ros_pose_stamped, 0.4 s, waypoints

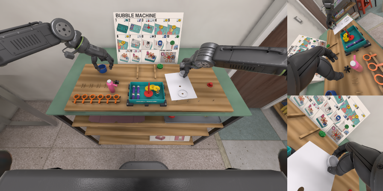R 576 -213 101, 1 0 -100, 100 3 1, 32, tips 12 16 104, 20 60 105, 5 61 105, -8 35 49, -18 34 44. L 549 190 160, 0 0 -100, -31 95 0, 42, tips 13 -12 105, 20 -66 105, 6 -67 105, -8 -33 55, -18 -33 50. Base. Head 0 54. Camera 127 0 523, 58 0 -82, 0 -100 0
right_pose: {position: {x: 0.5764, y: -0.2131, z: 0.1007}, orientation: {x: 0.697, y: 0.717, z: 0.002, w: 0.002}}
right_gripper: {position: 0.0318}
right_thumb: {thumb_x: 0.0122, thumb_y: 0.0162, thumb_z: 0.1044}
right_index: {index_x: 0.0195, index_y: 0.0602, index_z: 0.1052}
right_middle: {middle_x: 0.0054, middle_y: 0.0609, middle_z: 0.1048}
right_ring: {ring_x: -0.0084, ring_y: 0.0346, ring_z: 0.0485}
right_little: {little_x: -0.0179, little_y: 0.0337, little_z: 0.0437}
left_pose: {position: {x: 0.5494, y: 0.1896, z: 0.1598}, orientation: {x: -0.156, y: 0.988, z: 0.000, w: 0.001}}
left_gripper: {position: 0.0416}
left_thumb: {thumb_x: 0.0129, thumb_y: -0.0122, thumb_z: 0.1049}
left_index: {index_x: 0.0204, index_y: -0.0663, index_z: 0.1054}
left_middle: {middle_x: 0.0057, middle_y: -0.0665, middle_z: 0.1048}
left_ring: {ring_x: -0.0082, ring_y: -0.0335, ring_z: 0.0554}
left_little: {little_x: -0.0177, little_y: -0.0325, little_z: 0.0498}
base: {forward: 0.0000, left: 0.0000, turn_left: 0.000}
head: {pan: 0.002, tilt: 0.951}

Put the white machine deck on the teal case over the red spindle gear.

right_pose: {position: {x: 0.5658, y: -0.1563, z: 0.1393}, orientation: {x: 0.556, y: 0.831, z: 0.007, w: -0.003}}
right_gripper: {position: 0.0168}
right_thumb: {thumb_x: 0.0153, thumb_y: 0.0441, thumb_z: 0.0954}
right_index: {index_x: 0.0179, index_y: 0.0465, index_z: 0.1015}
right_middle: {middle_x: 0.0051, middle_y: 0.0480, middle_z: 0.1008}
right_ring: {ring_x: -0.0084, ring_y: 0.0349, ring_z: 0.0484}
right_little: {little_x: -0.0179, little_y: 0.0347, little_z: 0.0427}
left_pose: {position: {x: 0.5493, y: 0.1896, z: 0.1599}, orientation: {x: -0.156, y: 0.988, z: 0.000, w: 0.001}}
left_gripper: {position: 0.0417}
left_thumb: {thumb_x: 0.0127, thumb_y: -0.0118, thumb_z: 0.1047}
left_index: {index_x: 0.0204, index_y: -0.0664, index_z: 0.1054}
left_little: {little_x: -0.0175, little_y: -0.0324, little_z: 0.0498}
base: {forward: 0.0002, left: 0.0001, turn_left: 0.000}
